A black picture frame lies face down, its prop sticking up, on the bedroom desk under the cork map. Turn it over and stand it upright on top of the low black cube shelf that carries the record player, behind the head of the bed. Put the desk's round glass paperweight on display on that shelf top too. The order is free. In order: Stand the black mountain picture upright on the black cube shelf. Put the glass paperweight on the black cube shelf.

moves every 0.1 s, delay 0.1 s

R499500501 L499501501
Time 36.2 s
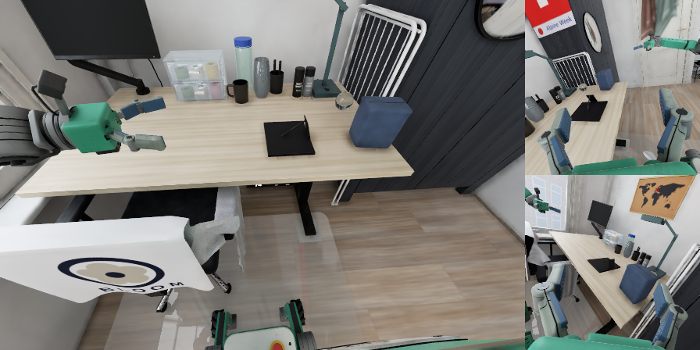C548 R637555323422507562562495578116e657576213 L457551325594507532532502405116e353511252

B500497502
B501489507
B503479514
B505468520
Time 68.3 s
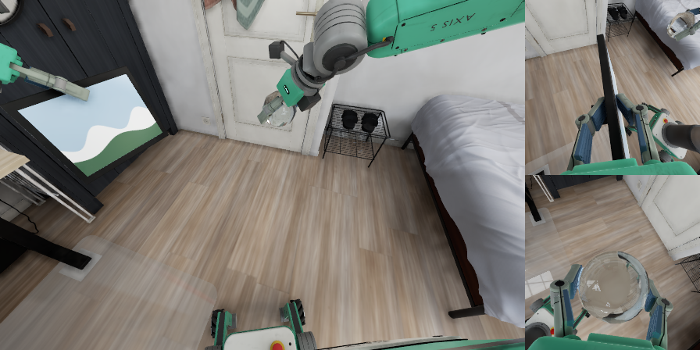C548 R512566356466582546581500559086e608496302 L410547342555571544580471448013e392465245

B507486472
B509484466
B510482461
B511481456
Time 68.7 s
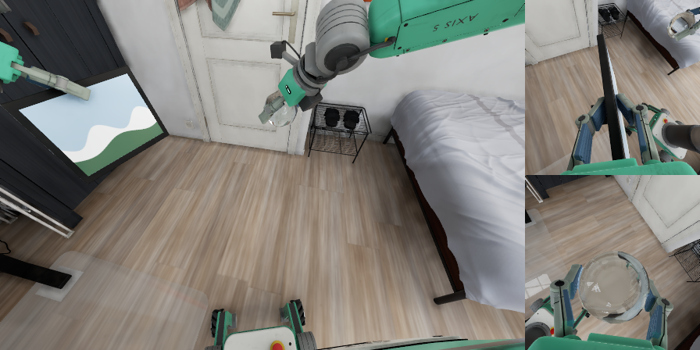C548 R513566356466582546581500559086e609496303 L411547342555571544580471448013e392465245

B512479452
B513476447
B513474443
B514472439
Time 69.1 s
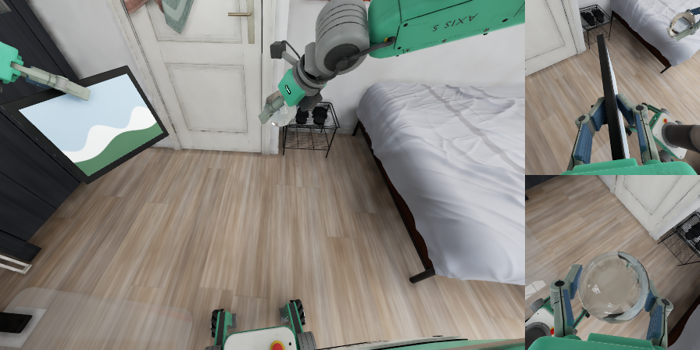C548 R513566356466582546581500559086e609496303 L410547342555571544580471448013e392465244

B515470435
B516469432
B517468429
B518466426
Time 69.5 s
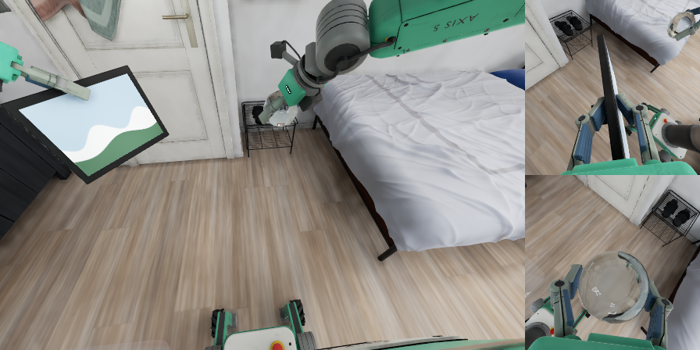C548 R513566356466582546581501559086e609496302 L411547342555571544580471448013e392464244

B518464424
L502497498 B518464422
B518463419
B519462417
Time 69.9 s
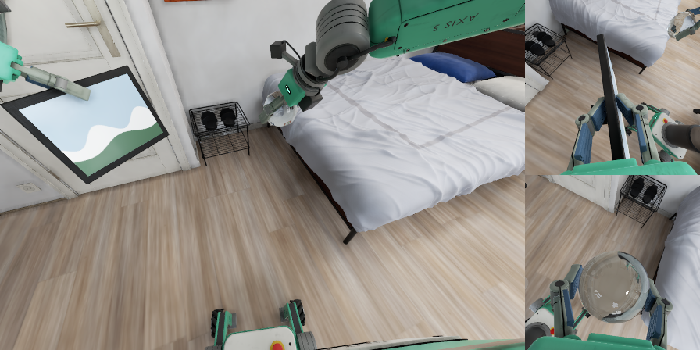C548 R513566356466582546581501559086e608496302 L411547342555571544580471448013e392464244

B519462417
B519461416
B519461416
B520461416
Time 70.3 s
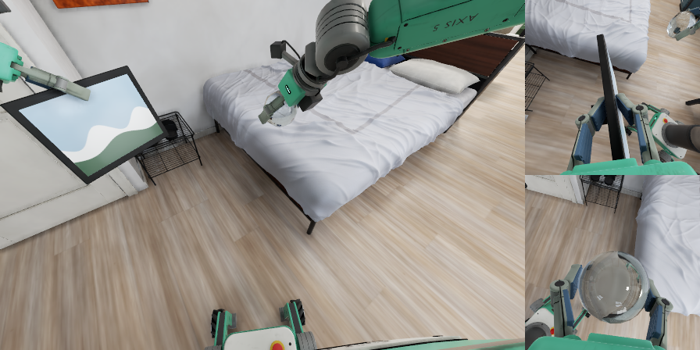C548 R513566356466582546581501559086e613496300 L410547341555571544580471448013e395465249

B519461416
B519461416
B519462417
B519463419
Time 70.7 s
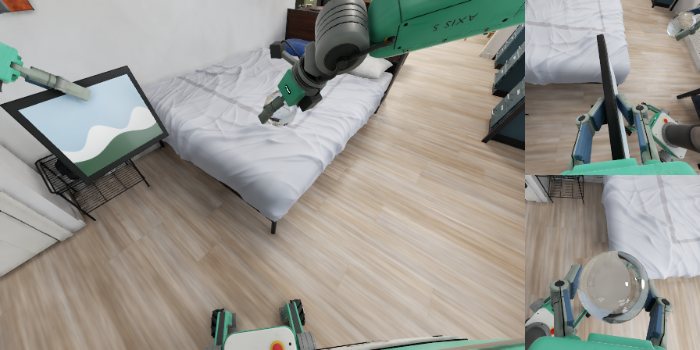C548 R513566356466582546581501559086e608496302 L410547341555571544580471448013e392465244

B518464421
B518464422
B517465424
B517467427
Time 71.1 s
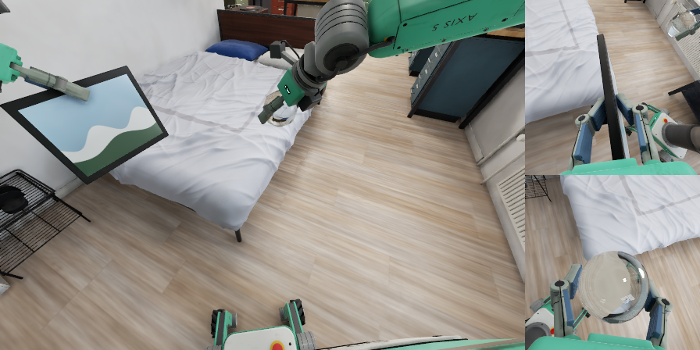C548 R513566356466582546581501559086e612496300 L410547341555571544580471448013e394465249

B516469431
B516470434
B515471437
B514473441
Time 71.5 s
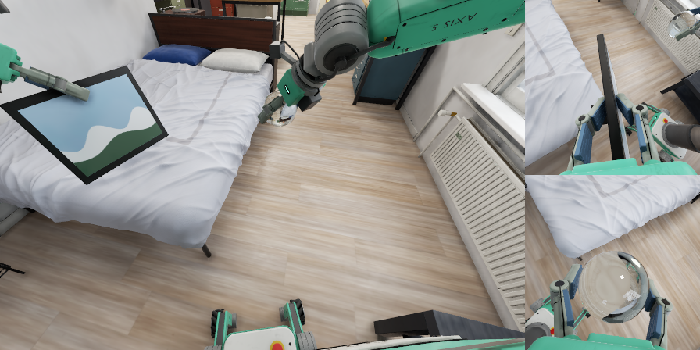C548 R512566356466582546581501559086e607496302 L410547341555571544580471448013e391465244

B513475445
B512477450
B511479454
B510482459
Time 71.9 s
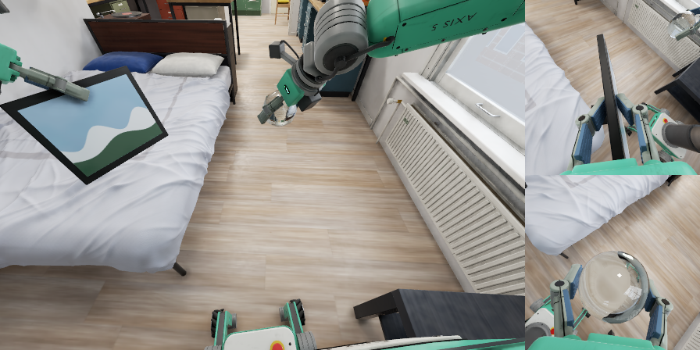C548 R512566356466582546581501559086e607496302 L410547341554571544580471448013e390465244

B509484464
B508486469
B507488474
B505491479
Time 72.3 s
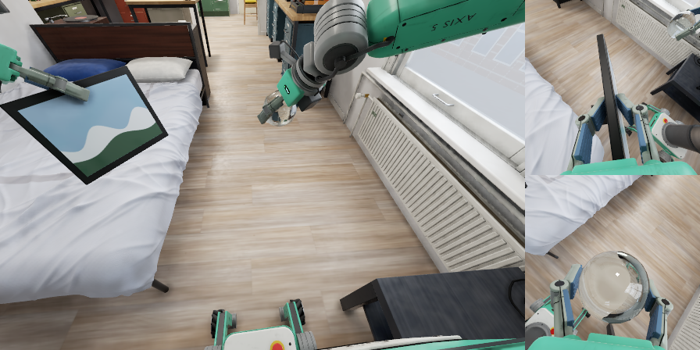C548 R512566356466582546581501559086e607496302 L410547341554571544580471448013e390465244

B504493485
B502496490
hold
hold
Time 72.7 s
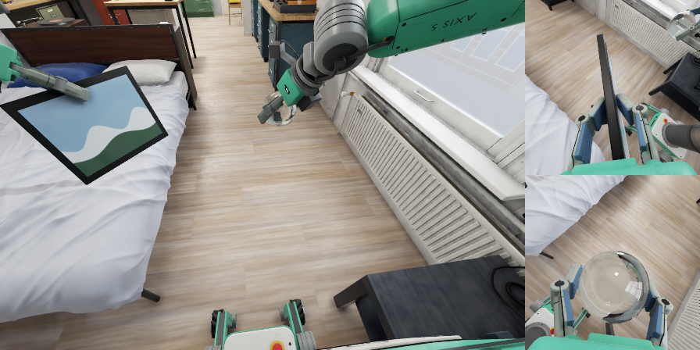C548 R512566356466582546581501559086e606496302 L410547341554571544580471448013e390465244

hold
hold
hold
hold
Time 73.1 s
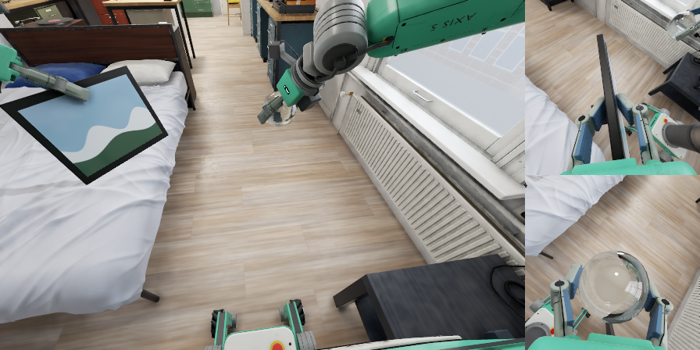C548 R512566356466582546581501559086e607496303 L410547341554571544580471448013e391465244

L501498498
B501500500
B504500500
B508500500
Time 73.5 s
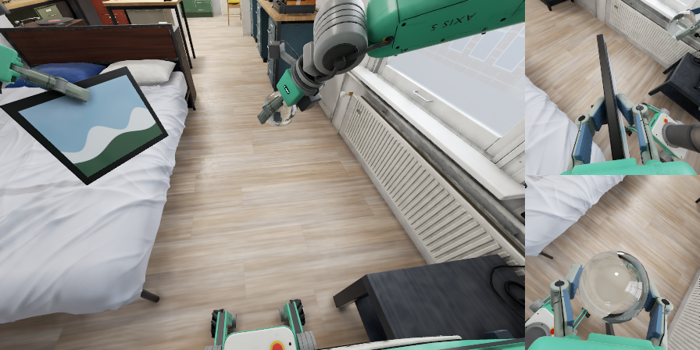C548 R512566356466582546581500559086e607496303 L410547341555571545580471448013e391465244

B512501501
B515501501
L501497499 B518501501
B522500501
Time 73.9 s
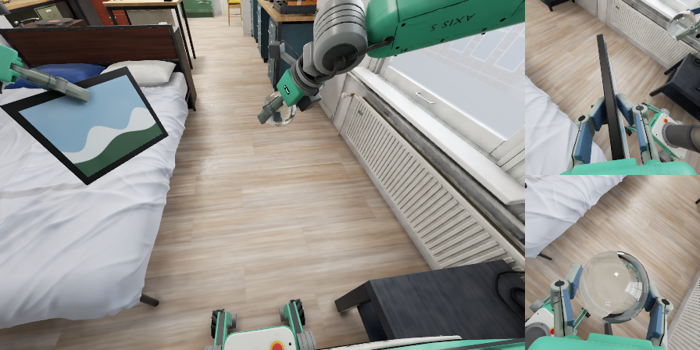C548 R512566356466582546581501559086e607496302 L410548342554571544580471448013e391465243

B525501501
B528501501
B532501502
B535501502
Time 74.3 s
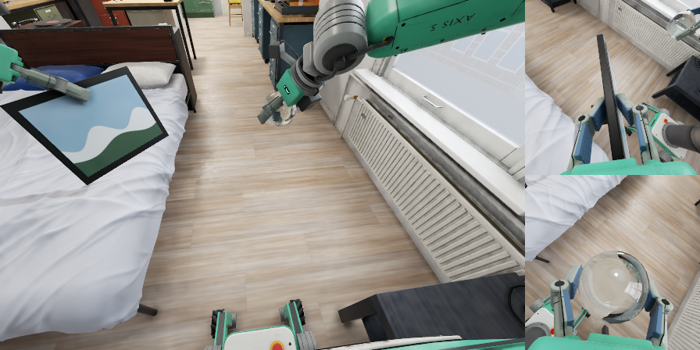C548 R512566356466582546581501559086e607496301 L410547342554571544580471448013e391465243

B538501502
B541501502
B544501502
B546501502
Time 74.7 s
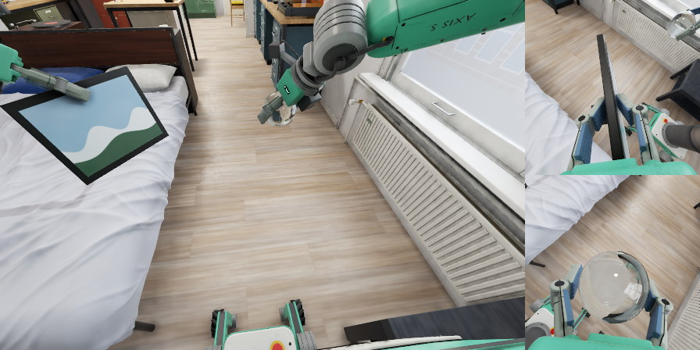C548 R512566356466582546581500559086e607496303 L410547342555571544580471448013e391465245

B549502502
B552502503
B555502503
B557501503
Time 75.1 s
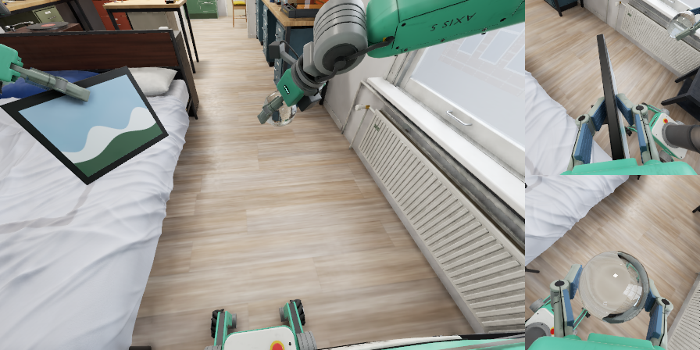C548 R512566356466582546581501559086e607496300 L410547342554571545580471448013e391465242

B559502503
B561502503
B563502503
B565502503
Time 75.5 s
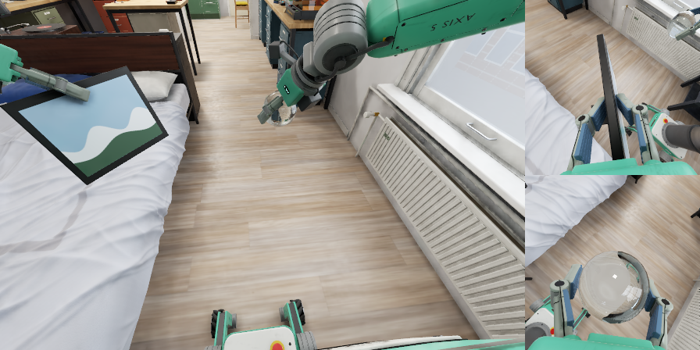C548 R512566356466582546581501559086e607496299 L410547342554571544580471448013e391465241

B567502503
B568502503
B570502504
B571502504
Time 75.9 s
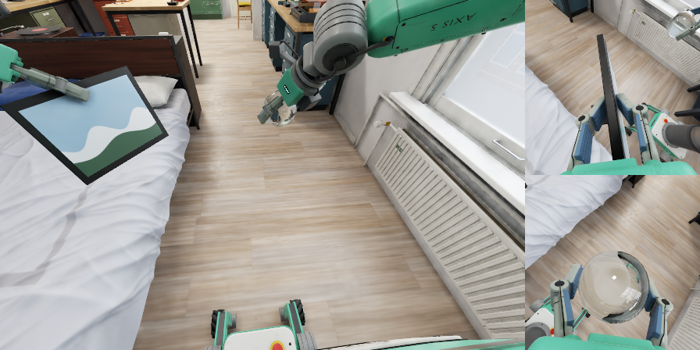C548 R512566356466582546581501559086e608496299 L410547341554571544580471448013e391465241

B572502503
B572502503
B574502504
B574503504
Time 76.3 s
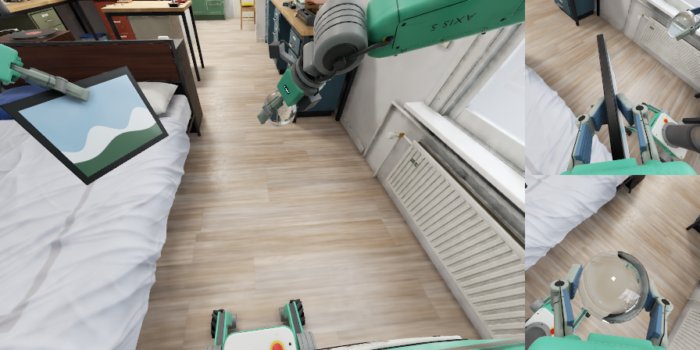C548 R512566356466582546581501559086e607496303 L410547341554571544580471448013e391465244

B575503504
B575502504
B575502504
B575502503
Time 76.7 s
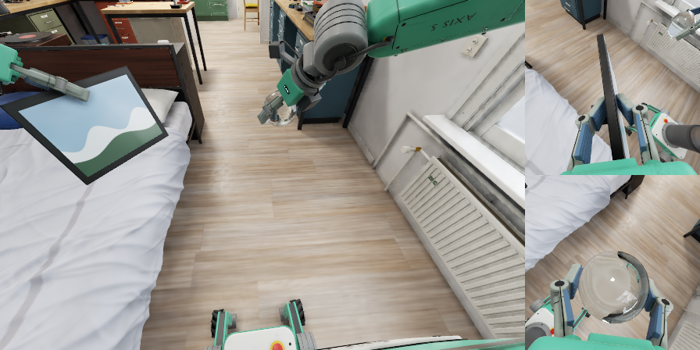C548 R512566356466582546581500559086e608496298 L410547341555571544580471448013e391465240

B575502503
B575502504
B574503504
B573503504
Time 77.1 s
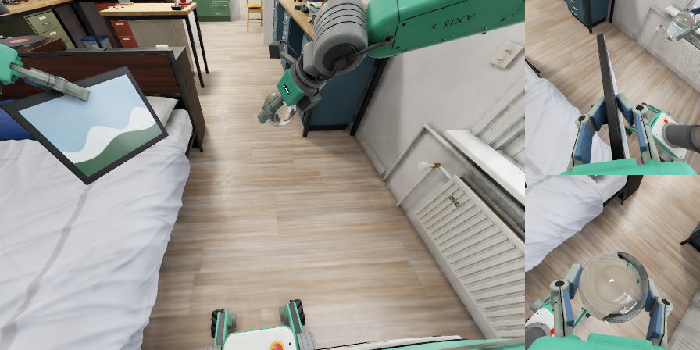C548 R512566356466582546581501559086e608495298 L410547341554571544580471448013e391465240

B572502503
B572502503
B571502504
B568502504
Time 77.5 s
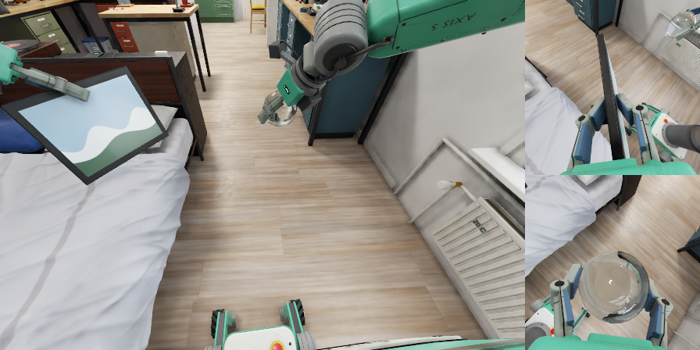C548 R512566356466582546581501559086e608496298 L410547341554571544580471448013e391465240

B567502503
B566502503
B564502503
B562502503
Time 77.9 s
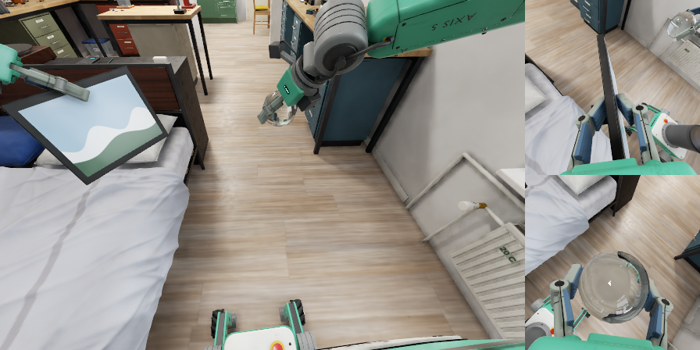C548 R512566356466582546581501559086e608495299 L410547341555571544580471448013e391465241

B560502503
B558502503
B555502503
B553501503
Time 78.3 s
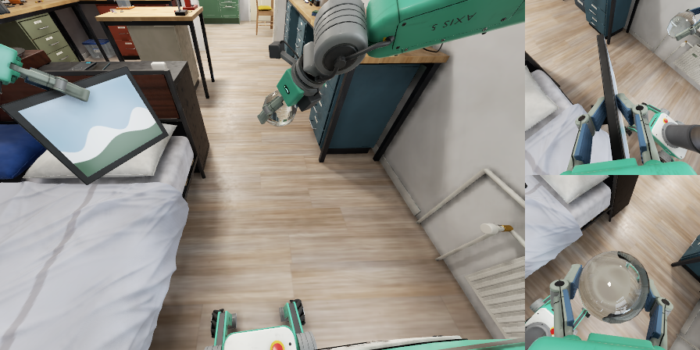C548 R512566356466582546581501559086e607495299 L410547341555571544580471448013e391465241

B550501502
B548501502
B545502502
B542502502
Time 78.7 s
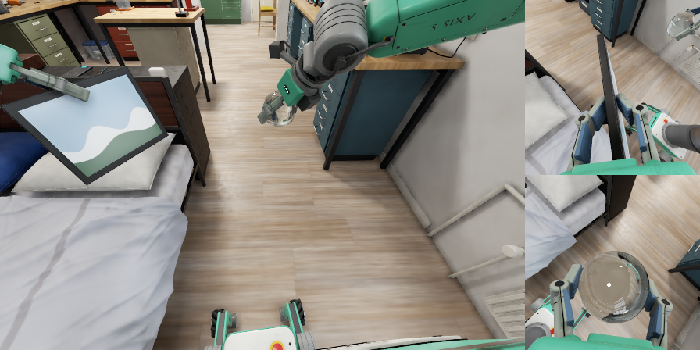C548 R512566356466582546581501559086e607495302 L410547341555571544580471448013e391465244

B539501502
B536501502
B533501502
B530501501
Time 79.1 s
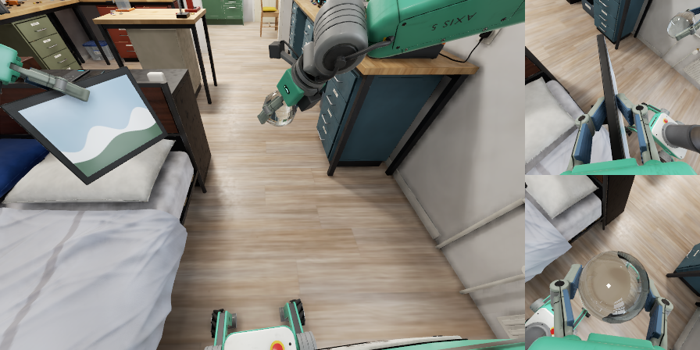C548 R512566356466582546581501559086e607495300 L410547341555571544580471448013e391465242

B527500501
B523500501
B520501501
B516501501
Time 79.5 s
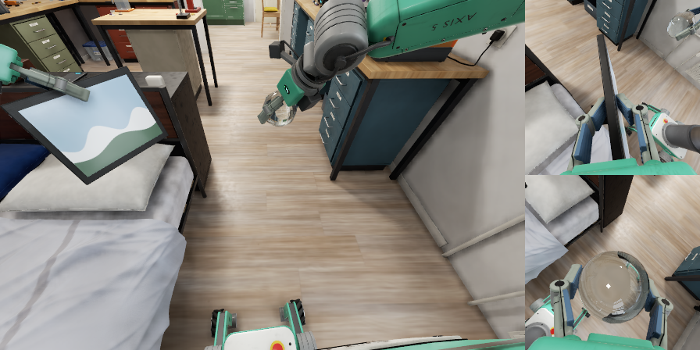C548 R512566356466582546581501559086e607495301 L410548341555571544580471448013e391465243

B513500501
B509500501
B506500500
hold
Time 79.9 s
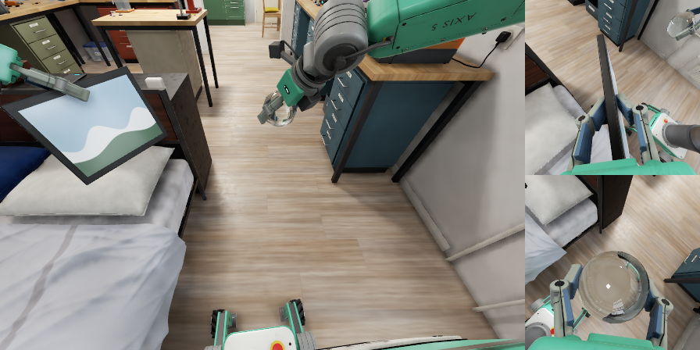C548 R512566356466582546581501559086e607495302 L410548341555571544580471448013e391465244

hold
hold
L501498498 B501500500
B503498502
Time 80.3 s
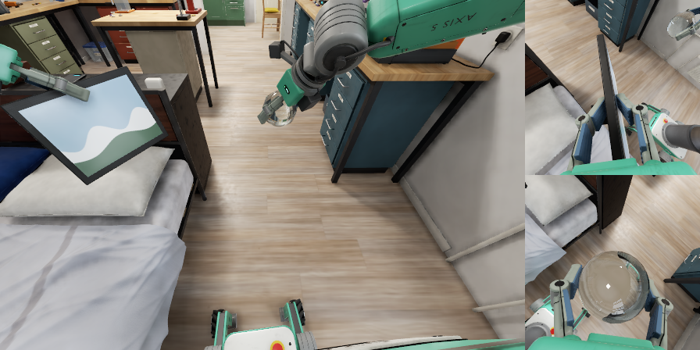C548 R512566356466582546581501559086e607496303 L410547341554571545580471448013e391465244

B505496504
B508493506
B512490507
B515488510
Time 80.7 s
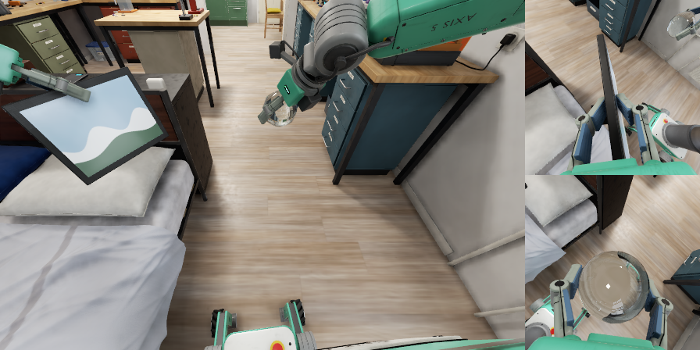C548 R513566356466582546581500559086e608496302 L410548342555571545580471448013e391465244

L503497500 B517486512
B520484514
B524482515
B526480517
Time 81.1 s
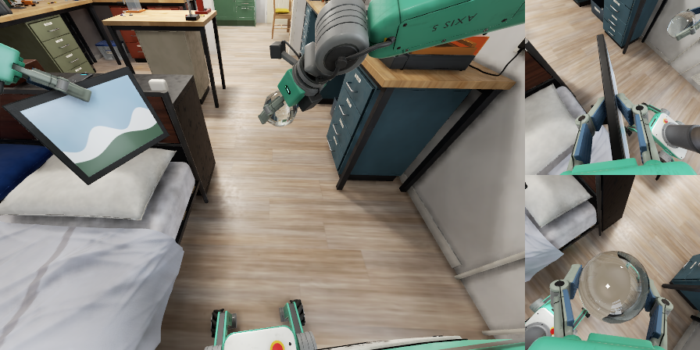C548 R513566356466582546581500559086e607496301 L410548342554571545580471448013e391465244

B529478519
B531475521
B534473523
B536472525
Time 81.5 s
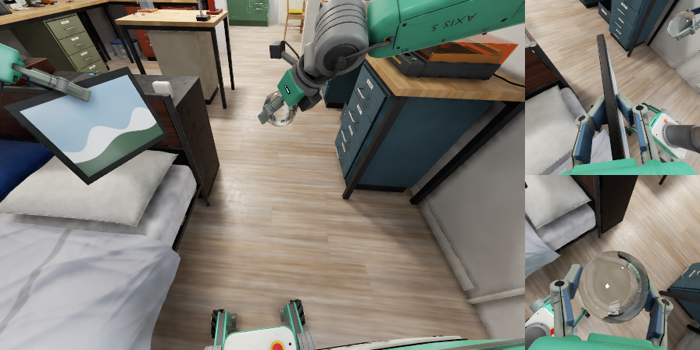C548 R513566356466582546581500559086e607496300 L410548342555571544580471448013e390465244

B539470526
B541468527
B544467529
B546465530
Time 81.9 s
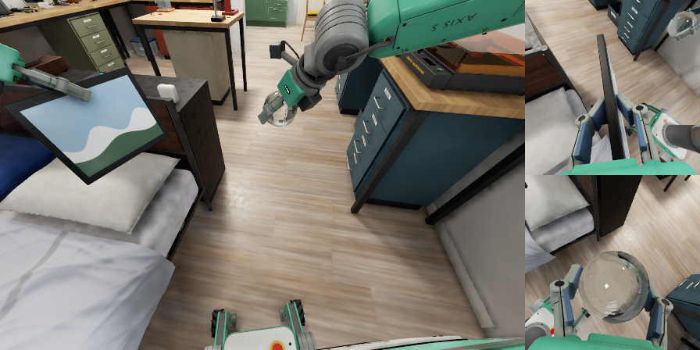C548 R513566356466582546581500559086e607496299 L410548342555571544580471448013e390465243

B547463532
B549462533
B551462534
B553461534
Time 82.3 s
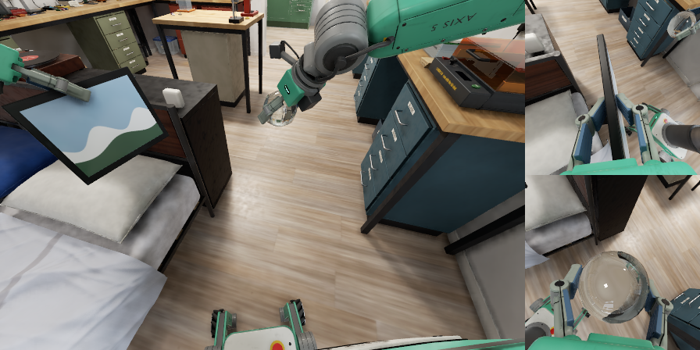C548 R513566356466582546581500559086e606496299 L410548342555571545580471448013e389465243

B554459536
B555458537
B556457537
B557457538
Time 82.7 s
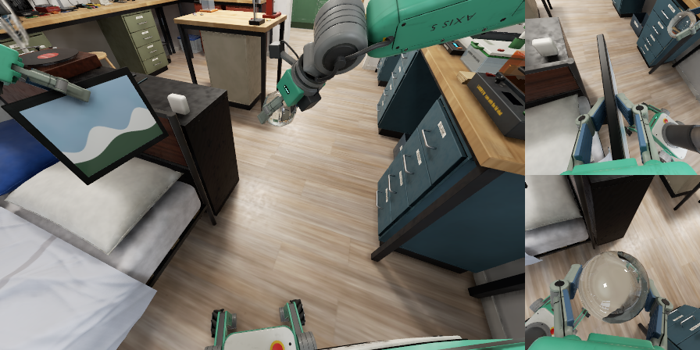C548 R512566356466582546581500559086e606496298 L410548342555571544580471448013e389465243

B558456538
B559456539
B560455539
B560455539
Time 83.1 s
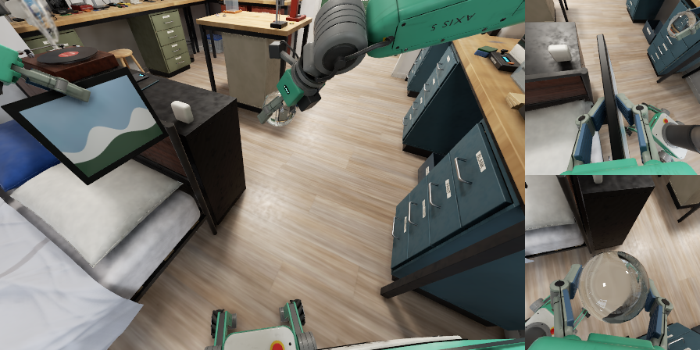C548 R512566356466582546581501559086e607496303 L410548342554571545580471448013e390465244

B559455540
B559455540
B559455539
B560456539
